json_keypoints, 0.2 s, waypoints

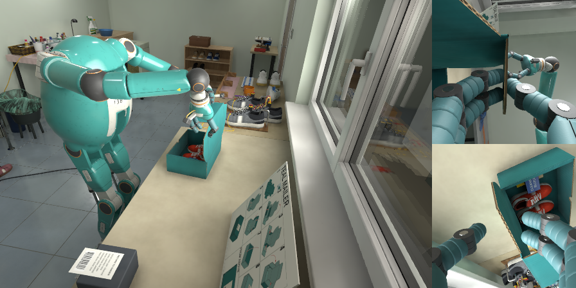R 602 -198 1031, 0 40 -92, -94 31 14, 38, tips 0 -28 146, 12 27 147, -12 27 147. L 550 106 1022, 42 -91 5, -12 -1 99, 0, tips 0 9 145, 12 -6 146, -12 -5 146. Base. Camera 842 -1039 1476, -19 85 -49, 96 26 6
{"right": {"points": [601.8, -246.1, 1141.1, 629.0, -207.1, 1027.2, 574.3, -189.1, 1035.1], "thumb": [0.0, -28.2, 145.6], "index": [11.5, 27.3, 146.6], "middle": [-11.5, 26.7, 146.6]}, "left": {"points": [499.8, 215.2, 1016.4, 549.0, 106.4, 1032.0, 551.4, 106.5, 1012.1], "thumb": [0.0, 8.7, 145.0], "index": [11.5, -5.8, 146.0], "middle": [-11.5, -5.5, 145.8]}, "base": [0.0, 0.0, 0.000]}

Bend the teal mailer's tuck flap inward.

{"right": {"points": [602.4, -246.3, 1140.1, 629.4, -207.3, 1026.2, 574.7, -189.3, 1034.2], "thumb": [0.0, -27.5, 146.0], "index": [11.5, 26.4, 146.6], "middle": [-11.5, 26.9, 146.7]}, "left": {"points": [502.1, 214.1, 1002.4, 549.5, 105.2, 1022.3, 554.0, 105.5, 1002.5], "thumb": [0.0, 1.7, 142.0], "index": [11.5, -1.8, 144.0], "middle": [-11.5, -1.5, 143.8]}}
